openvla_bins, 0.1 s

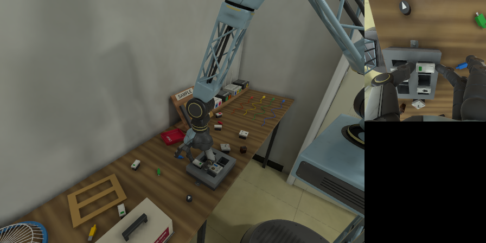R 71 179 774, 2 85 53, -75 -33 57, 50, tips 0 -38 176, 30 104 172, 0 36 178, -30 105 171. Camera 1431, -2 -85 -53

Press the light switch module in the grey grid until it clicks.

128 128 128 128 128 128 86 128 128 128 128 131 126 128 128 128 128 131 126
